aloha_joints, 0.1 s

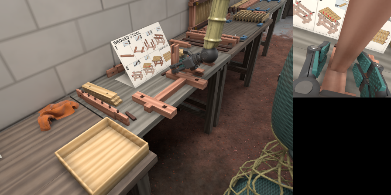R joints 129 1 15 127 14 57 -14, 740 -105 883, 85 4 -52, 4 -100 0, 62. Torso joints 621. Base. Camera 90 738 1438, 61 -54 -59, -71 -70 -10
[2.259, 0.012, 0.254, 2.218, 0.236, 1.002, -0.247, 0.55, 0.621, 0.000, 0.000, 0.000]

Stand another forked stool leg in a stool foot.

[2.269, 0.012, 0.256, 2.237, 0.237, 1.011, -0.245, 0.55, 0.621, 0.000, 0.000, 0.000]
